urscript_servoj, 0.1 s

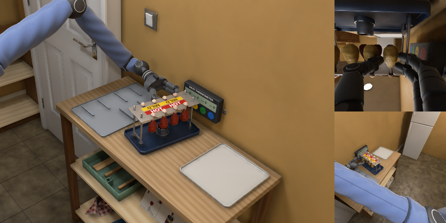R joints -60 139 -33 81 -80 21 153, 263 -1047 121, -88 -45 -15, 45 -89 5, 32, tips 0 -28 176, 15 29 179, -15 23 178. Torso joints 578. Base. Camera -1176 -783 1103, 80 -14 -58, -12 -99 6
servoj([-1.0502, 2.4251, -0.5680, 1.4109, -1.3917, 0.3723, 2.6755])
rq_move(202)
set_thumb([0.000, -0.028, 0.176])
set_index([0.015, 0.029, 0.179])
set_middle([-0.015, 0.023, 0.178])
set_torso([0.578])
set_base([0.000, 0.000, 0.0000])

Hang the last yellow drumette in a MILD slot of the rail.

servoj([-1.0545, 2.4307, -0.5614, 1.4071, -1.3975, 0.3787, 2.6725])
rq_move(192)
set_thumb([0.000, -0.031, 0.176])
set_index([0.015, 0.031, 0.179])
set_middle([-0.015, 0.026, 0.178])
set_base([0.000, 0.000, 0.0001])
